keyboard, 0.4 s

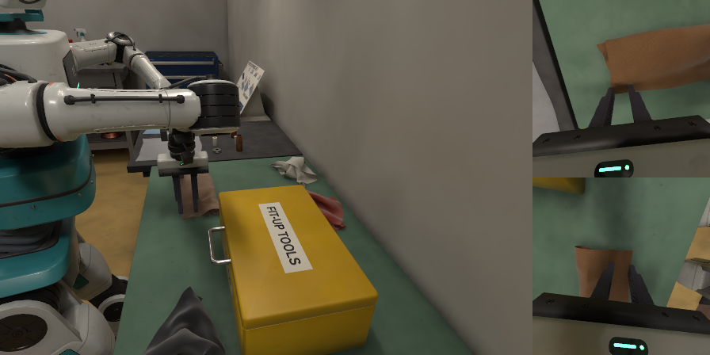R -213 498 752, 0 100 0, -97 0 -24, 30. L -286 484 951, 0 100 0, 29 0 -96, 30. Base. Camera 511, 1 46 89, 100 -3 0

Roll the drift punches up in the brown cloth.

L> a1 f6 e2
